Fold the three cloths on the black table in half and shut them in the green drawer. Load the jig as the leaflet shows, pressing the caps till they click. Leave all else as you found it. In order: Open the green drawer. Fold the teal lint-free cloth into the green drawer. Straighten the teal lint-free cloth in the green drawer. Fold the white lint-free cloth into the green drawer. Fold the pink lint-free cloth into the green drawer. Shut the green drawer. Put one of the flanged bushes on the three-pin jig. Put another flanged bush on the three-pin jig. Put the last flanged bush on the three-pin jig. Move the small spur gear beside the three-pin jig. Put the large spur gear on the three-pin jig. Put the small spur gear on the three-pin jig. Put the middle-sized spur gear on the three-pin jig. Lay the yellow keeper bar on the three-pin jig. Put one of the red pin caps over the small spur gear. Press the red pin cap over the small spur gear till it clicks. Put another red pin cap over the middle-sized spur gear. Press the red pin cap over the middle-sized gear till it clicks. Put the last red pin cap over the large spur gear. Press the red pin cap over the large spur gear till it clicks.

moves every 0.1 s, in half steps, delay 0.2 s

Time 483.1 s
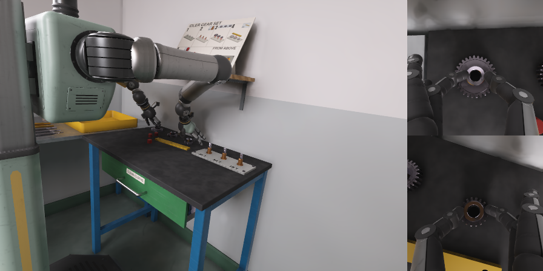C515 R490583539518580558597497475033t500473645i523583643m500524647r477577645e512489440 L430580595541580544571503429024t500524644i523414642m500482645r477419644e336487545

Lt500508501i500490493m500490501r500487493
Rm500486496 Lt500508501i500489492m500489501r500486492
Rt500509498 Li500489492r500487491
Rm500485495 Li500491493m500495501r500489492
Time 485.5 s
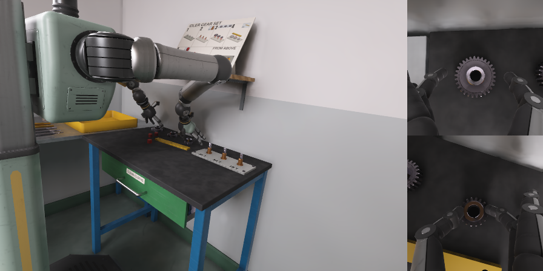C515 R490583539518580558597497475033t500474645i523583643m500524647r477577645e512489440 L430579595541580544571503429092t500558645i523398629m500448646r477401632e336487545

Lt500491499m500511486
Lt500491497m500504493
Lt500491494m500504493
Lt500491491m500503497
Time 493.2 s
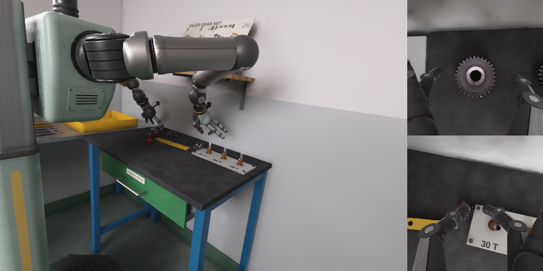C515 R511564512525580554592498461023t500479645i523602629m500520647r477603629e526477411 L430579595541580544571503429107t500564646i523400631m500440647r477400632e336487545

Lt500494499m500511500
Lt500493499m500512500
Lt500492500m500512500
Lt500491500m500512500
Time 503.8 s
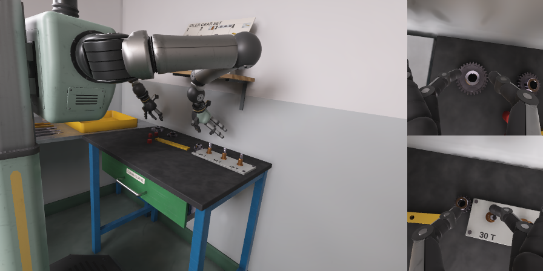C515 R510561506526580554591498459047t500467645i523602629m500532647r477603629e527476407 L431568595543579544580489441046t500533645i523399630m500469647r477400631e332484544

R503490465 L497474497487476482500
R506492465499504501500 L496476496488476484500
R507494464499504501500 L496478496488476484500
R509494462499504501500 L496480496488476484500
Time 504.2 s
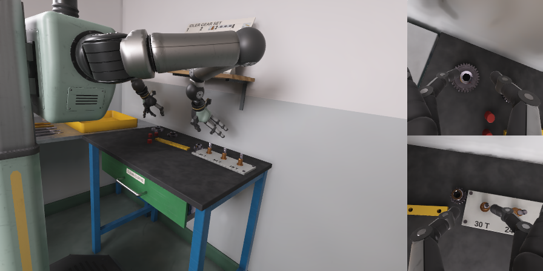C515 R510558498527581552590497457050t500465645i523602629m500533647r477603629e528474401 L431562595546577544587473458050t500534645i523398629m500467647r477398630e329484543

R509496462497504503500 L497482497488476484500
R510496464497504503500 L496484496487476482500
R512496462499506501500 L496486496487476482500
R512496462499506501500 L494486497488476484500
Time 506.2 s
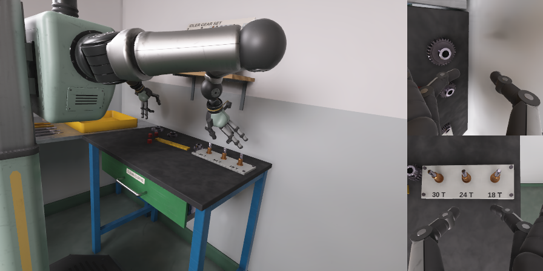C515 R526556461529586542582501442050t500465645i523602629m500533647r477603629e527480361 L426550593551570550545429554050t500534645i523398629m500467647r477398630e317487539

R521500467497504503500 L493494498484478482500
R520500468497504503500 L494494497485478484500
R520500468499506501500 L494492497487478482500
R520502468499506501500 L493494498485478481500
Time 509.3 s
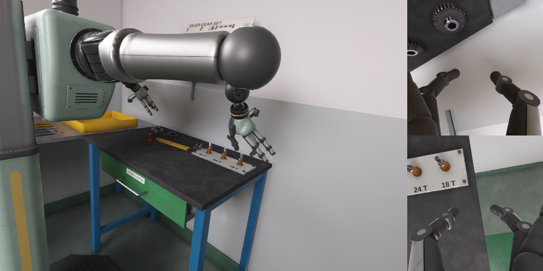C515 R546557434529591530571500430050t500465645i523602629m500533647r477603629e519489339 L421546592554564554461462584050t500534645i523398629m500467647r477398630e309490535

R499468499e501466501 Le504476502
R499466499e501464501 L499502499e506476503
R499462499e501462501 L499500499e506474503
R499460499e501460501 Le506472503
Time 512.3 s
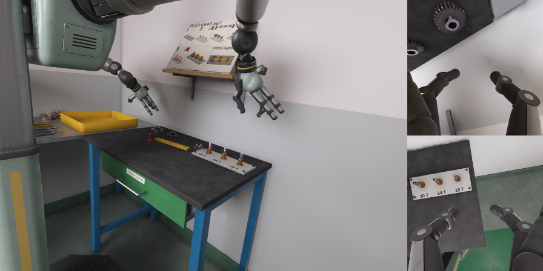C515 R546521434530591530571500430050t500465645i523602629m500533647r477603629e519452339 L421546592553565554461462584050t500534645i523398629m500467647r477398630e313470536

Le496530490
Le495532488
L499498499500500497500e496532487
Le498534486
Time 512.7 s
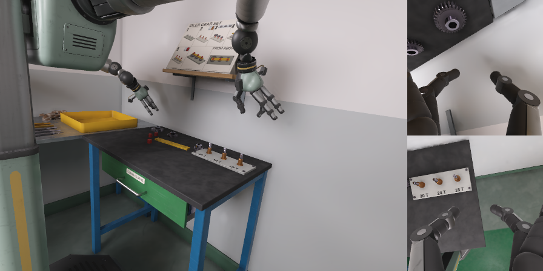C515 R546521434529591530571500430050t500465645i523602629m500533647r477603629e519452339 L421546592554565554461462584050t500534645i523398629m500467647r477398630e312476533

Le499536484
L499498499500500500500e499538484
Le501540483
Le504544480
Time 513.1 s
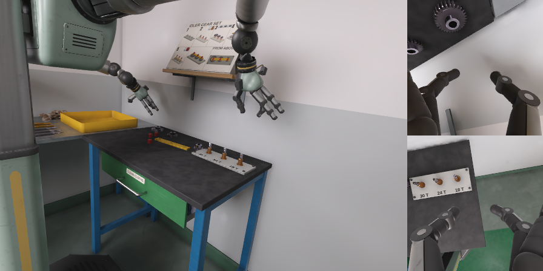C515 R546521434530591530571500430050t500465645i523602629m500533647r477603629e519452339 L421546592554564554461462584050t500534645i523398629m500467647r477398630e310483530

Le505546479
Le508550476
Le511552474
Le514554471
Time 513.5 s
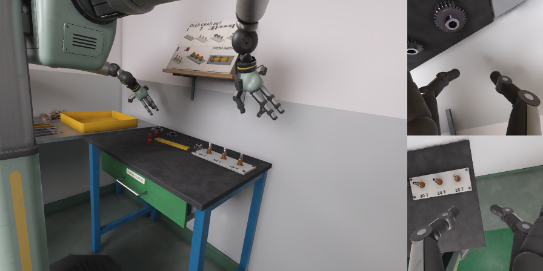C515 R546521434529591530571500430050t500465645i523602629m500533647r477603629e519452339 L421546592554564554461462584050t500534645i523398629m500467647r477398630e310492526

Le518558470
Le524560467
Le527556467
Le521536478
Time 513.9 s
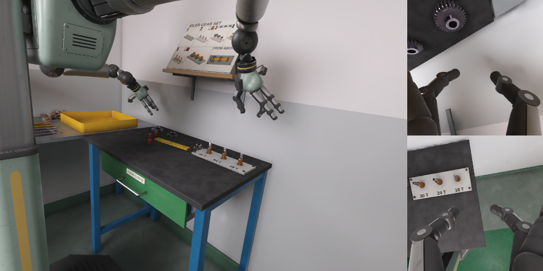C515 R546521434529591530571500430050t500465645i523602629m500533647r477603629e519452339 L421546592554564554461462584050t500534645i523398629m500467647r477398630e313504519

hold
hold
L497498500
L494498500
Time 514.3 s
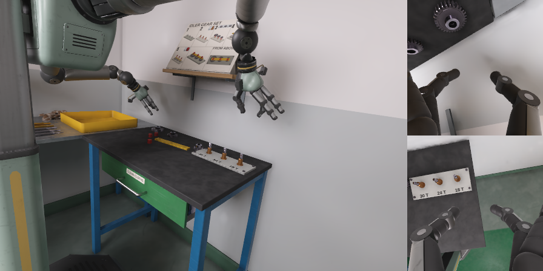C515 R546521434529591530571500430050t500465645i523602629m500533647r477603629e519452339 L421546592554565554461462584050t500534645i523398629m500467647r477398630e316512514

L489498502 B500498498
L480498505500498500500 B500497495
L473498506500496500500 B501495493
L467496509501496499500 B501493491
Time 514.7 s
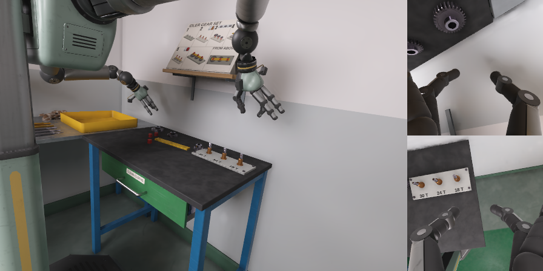C515 R546521433530591530571500429050t500465645i523602629m500533647r477603629e519452339 L420546593554565554461462584050t500534645i523398629m500467647r477398630e316511514

L457498513500496500500 B501492489
L450498514500494500500 B500491486
L442500515500492500500 B501490485
L433500518500492500500 B501488483
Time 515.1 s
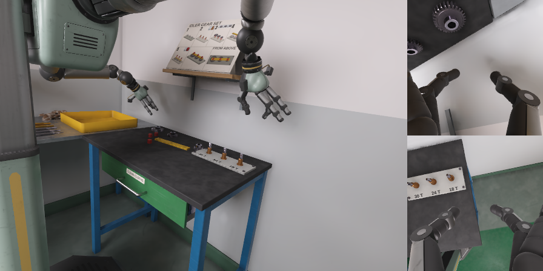C515 R550521426530591529569500427050t500465645i523602629m500533647r477603629e519452334 L421546593554564554461462584050t500534645i523398629m500467647r477398630e316509514

L431498519500494500500 B501487482
L427500521500492500500e460478484 B501486480
L422498522500490500500 B501486479
L418500522500490500500 B501485479
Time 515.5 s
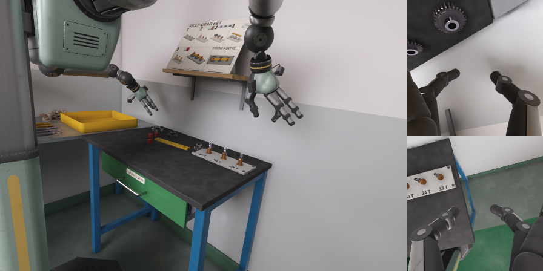C515 R555521415532591527565500424050t500465645i523602629m500533647r477603629e519452324 L420546592554564554461462584050t500534645i523398629m500467647r477398630e317503512

L415500524500492500500 B501484478
L414498524500492500500 B502484477
L412498526502490501500 B502484476
L413500526502490501500 B501484477
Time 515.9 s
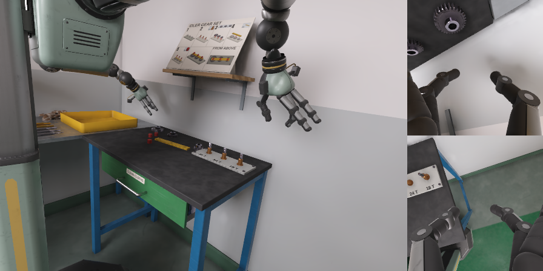C515 R560521399534591525559500419050t500465645i523602629m500533647r477603629e519452312 L421546592555564554461463584050t500534645i523398629m500467647r477398630e319498509

L414500527500490500500 B501484477
L415498525500490500500 B501484478
L415498523500490500500 B501484478
L422500522500490500500 B501485479
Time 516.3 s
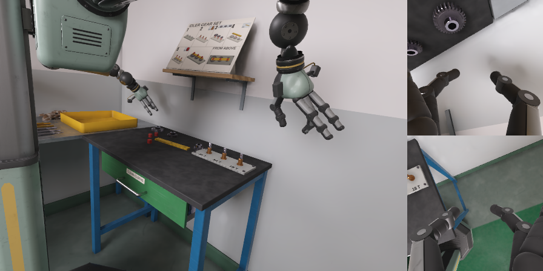C515 R565521383536591523553500415050t500465645i523602629m500533647r477603629e517452299 L421546593554564554461462584050t500534645i523398629m500467647r477398630e324494504

L425500523500492500500 B501486480
L431500520500492500500 B501487482
L435498519500492500500 B501488483
L441500516500494500500 B501489484
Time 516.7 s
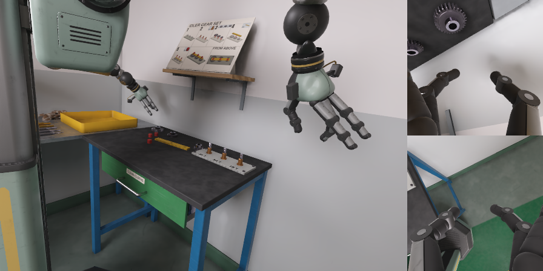C515 R568521368537591521548500412050t500465645i523602629m500533647r477603629e515452287 L421546592554564554461462584050t500534645i523398629m500467647r477398630e330494498

L450500515502494501500 B501490486
L455498514 B501492488
L462498511500496500500 B501493490
L470500509 B500495492
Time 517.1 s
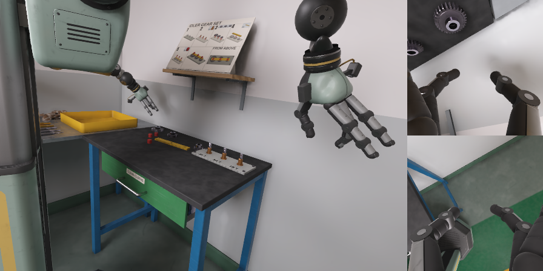C515 R570521357538591519544500410050t500465645i523602629m500533647r477603629e513452278 L422546592554564554461462584050t500534645i523398629m500467647r477398630e335494494

L478500507500498500500 B500496495
L487498502500498500500 B500498497
hold
hold
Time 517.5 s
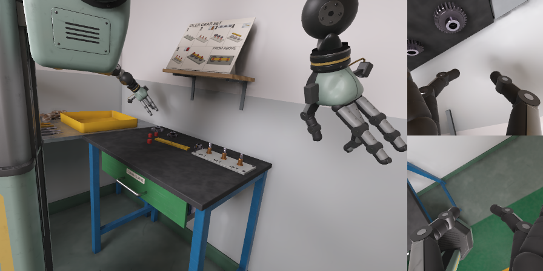C515 R571521352538591518542500409050t500465645i523602629m500533647r477603629e512452273 L422546592554564554461462584050t500534645i523398629m500467647r477398630e338493492

L498500499
hold
hold
hold
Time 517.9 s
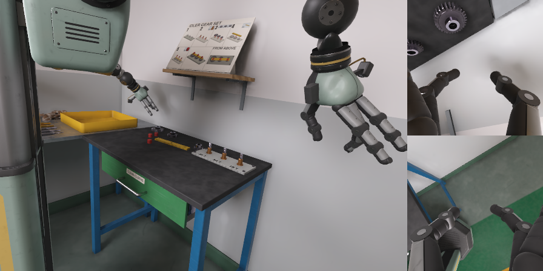C515 R571521352538591518542500409050t500465645i523602629m500533647r477603629e512452273 L422546592554564554461462584050t500534645i523398629m500467647r477398630e338493492

Lt500501501m500499500
Lt500508503i500505504m500492502r500505504
Lt500522504i500515510m500478503r500514510
Lt500532502i500523515m500471502r500523515
Lt500534498i500523513m500471499r500523513
Lt500526496
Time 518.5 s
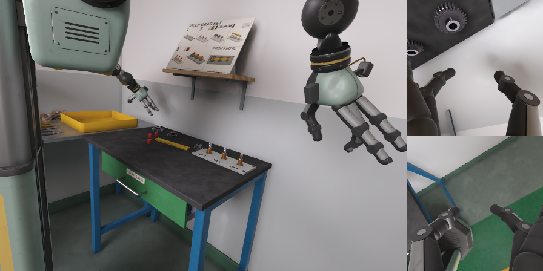C515 R570521352538591518542500409050t500465645i523602629m500533647r477603629e512452273 L422546592554564554461462584074t500546648i523406636m500454650r477406635e338493492

Lt500514496i500509504m500486497r500509504
hold
hold
Le504508497
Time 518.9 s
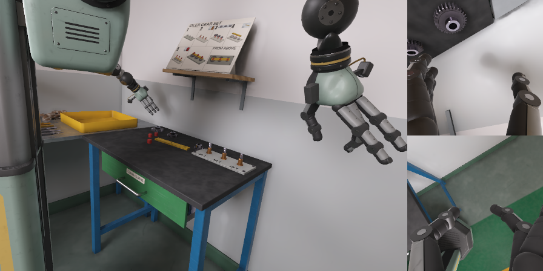C515 R570521352538591518542500409050t500465645i523602629m500533647r477603629e512452273 L422546592554564554461462584126t500574646i523425646m500429648r477425646e338493492

Le514530491
Le523552485
L501498498e533560483
Le538558483
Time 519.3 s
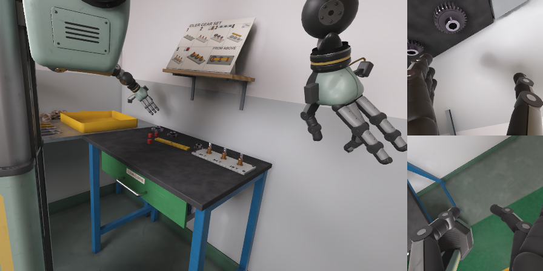C515 R570521352538591518542500409050t500465645i523602629m500533647r477603629e512452273 L422546592554564554461462584126t500575645i523426646m500426647r477426646e339496491

L501498498e541556485
Le545554487
L501498498e550550490
Le554546492
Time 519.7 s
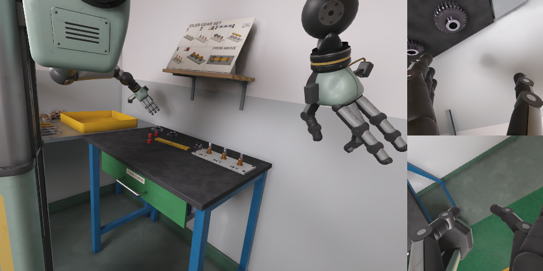C515 R570521352538591518542500409050t500465645i523602629m500533647r477603629e512452273 L422546592554564554461462584126t500575645i523426646m500426647r477426647e347509488

Le555544494
L500498500e542530497
Le521512499
hold
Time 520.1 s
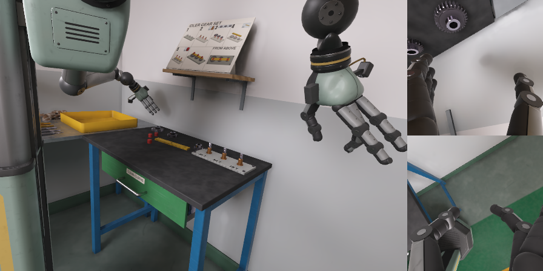C515 R571521352538591518542500409050t500465645i523602629m500533647r477603629e512452273 L422546592554564554461462584126t500575645i523426646m500426647r477426647e358519485

hold
L499498497498498499500t500499500i500501500m500501500r500501500
L501498498496492498500t500495500i500504500m500504500r500504500
L503498499495486497500t500492500i500508500m500508500r500508500
L503498499490482497500t500490500i500510500m500510500r500510500
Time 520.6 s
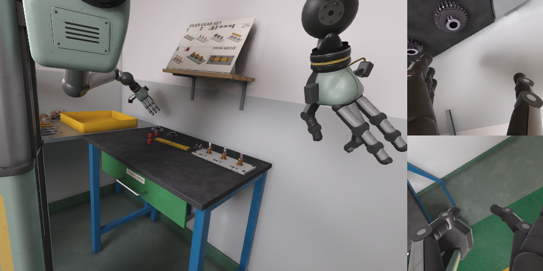C515 R570521352538591518542500409050t500465645i523602629m500533647r477603629e512452273 L422546592554565554460463584126t500575645i523426647m500426647r477426647e361521485

L504498497488478496500t500489500i500511500m500510500r500511500
L504498497488474496500t500491500i500510500m500510500r500510500
L504500497487474495500t500493500i500504500m500503500r500504500
L504500500487474495500i500504500m500503500r500504500
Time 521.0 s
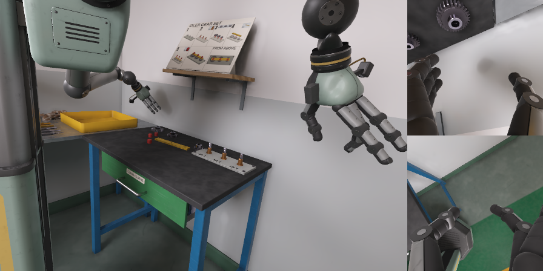C515 R571521352538591518542500409050t500465645i523602629m500533647r477603629e512452273 L423546592548567557449469580110t500565645i523437647m500437647r477437647e363522485

L504500500486474497500t500503500i500501500m500501500r500501500
L505502498486474497500t500493502i500508501m500507501r500508501
L504502500488474496500t500501500i500501500m500501500r500501500e529508510
L504502500488474496500t500498500m500499500
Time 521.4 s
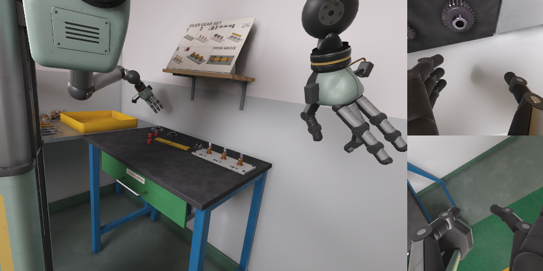C515 R571521352538591518542500409050t500465645i523602629m500533647r477603629e512452273 L423547592538572558432479571100t500559646i523443647m500442647r477443647e367523486

L505502498487476495500t500490500i500504500m500504500r500504500
L504502500487476495500t500501498i500499499m500499499r500498499
L504502500486474497500t500497500i500501500m500501500r500501500
L504504500487474498500t500504499i500497500m500498500r500497500
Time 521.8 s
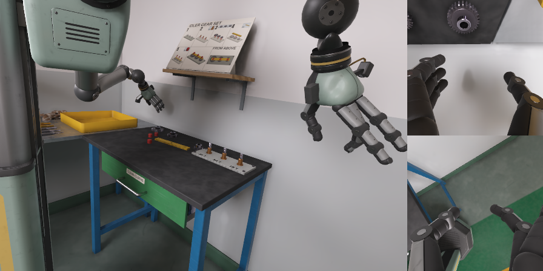C515 R571521352538591518542500409050t500465645i523602629m500533647r477603629e512452273 L425548592529576558419487558096t500557646i523445647m500444647r477446647e373525489

L504504500488474496500m500499500r500498500
L504504500487474495500i500498500
L506504501487474495500e551500515
L506504501487476495500
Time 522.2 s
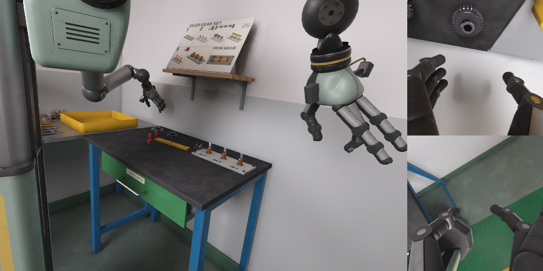C515 R571521352538591518542500409050t500465645i523602629m500533647r477603629e512452273 L426549592520581555409495541095t500557645i523445647m500444647r477445647e379525492

L506504501487476495500e562500511
L504504502487474498500e567504505
L504504502487474498500
L504504500487474495500e551500501
